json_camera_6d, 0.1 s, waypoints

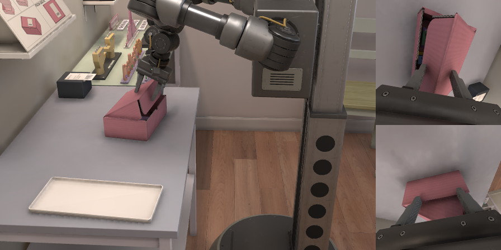R -145 -131 1889, -11 99 -7, 97 9 -22, 79. L -149 -112 1742, -37 79 50, -90 -44 3, 54. Base. Camera 798, -2 -90 -44
{"right": {"position": [-0.145, -0.131, 1.889], "rotation": [0.215, 0.091, 0.972, 0.970, 0.094, -0.223], "gripper": 0.079}, "left": {"position": [-0.149, -0.112, 1.742], "rotation": [-0.242, 0.435, -0.868, -0.898, -0.440, 0.030], "gripper": 0.054}, "base": [0.000, 0.000, 0.000]}

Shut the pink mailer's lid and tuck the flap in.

{"right": {"position": [-0.143, -0.123, 1.894], "rotation": [0.202, 0.071, 0.977, 0.973, 0.098, -0.208], "gripper": 0.080}, "left": {"position": [-0.139, -0.095, 1.748], "rotation": [-0.243, 0.430, -0.870, -0.869, -0.494, -0.001], "gripper": 0.058}, "base": [0.000, 0.000, 0.000]}
